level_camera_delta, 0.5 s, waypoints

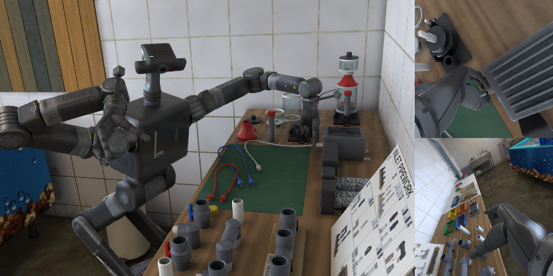R -224 363 950, 64 49 -59, -70 7 -71, 96, tips 15 -12 123, 21 106 124, 4 106 125, -13 107 122, -28 104 102. L 386 626 1540, -11 83 -55, -20 -56 -81, 18, tips 15 -31 124, 24 -65 125, 7 -63 125, -10 -41 62, -21 -40 57. Base. Camera 669, -2 35 94, 100 7 0

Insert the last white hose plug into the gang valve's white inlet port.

R500500500500500500500 L468462521500500500507t500505500i500497500m500496500r500500504l500500503 B500500500
